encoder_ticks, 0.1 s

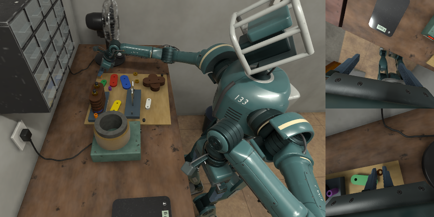R joints 45 58 -24 57 -121 66 -3, 569 -614 956, 49 -13 -86, -24 -97 0, 16. L joints 108 63 -75 123 -65 110 -114, 329 248 1178, 0 -1 -100, 0 -100 1, 110. Torso joints 445. Base. Camera 562 462 1747, -25 -64 -72, -95 30 6
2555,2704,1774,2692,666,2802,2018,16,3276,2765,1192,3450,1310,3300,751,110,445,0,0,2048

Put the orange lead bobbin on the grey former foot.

2424,2801,1817,2894,728,2820,2104,0,3276,2765,1192,3450,1309,3300,751,110,445,0,0,2048
